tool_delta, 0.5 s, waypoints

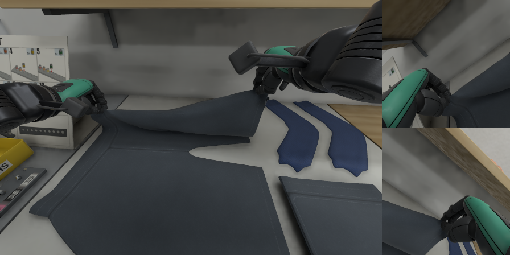R 156 147 323, 5 87 49, 8 -49 87, 0, tips 18 50 120, 22 60 126, 5 53 123, -12 51 122, -27 52 109. L -248 222 368, 4 87 49, -7 49 -87, 0, tips 12 -48 121, 17 -60 126, 3 -58 125, -13 -52 122, -27 -54 109. Base. Head 0 17. Camera 1121, 0 61 79, 100 0 0

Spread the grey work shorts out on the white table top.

R500499501t502525485i498475489m500494497r500500500l500501500 L500501501500500500500t507473484i503524490m501510496r500500500l500499500 B500500500
